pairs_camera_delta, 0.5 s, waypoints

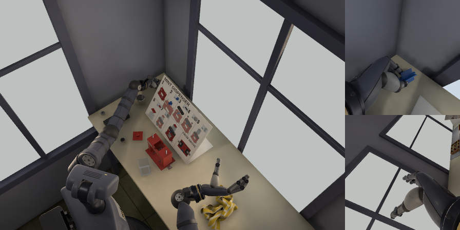R 222 202 1216, 55 -80 24, 82 48 -30, 96, tips 15 -12 123, 21 106 124, 4 106 125, -13 107 122, -28 104 102. L -71 -177 2048, 71 40 58, 4 80 -60, 2, tips 15 -34 124, 16 -58 125, 6 -44 69, -10 -40 61, -21 -40 54. Base. Camera 1686, 0 -54 -84

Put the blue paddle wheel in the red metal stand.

R: position x=-1 y=+0 z=-1 | L: position x=-76 y=+0 z=-92 rotation rx=-0.2 ry=+3.1 rz=+5.1 grip=-2 thumb thumb_x=+2 thumb_y=-14 thumb_z=-4 index index_x=+2 index_y=+13 index_z=-4 middle middle_x=+0 middle_y=+0 middle_z=-5 ring ring_x=+0 ring_y=-1 ring_z=-4 little little_x=+0 little_y=-1 little_z=-3 | base forward=+0 left=+0 turn_left=+0.0
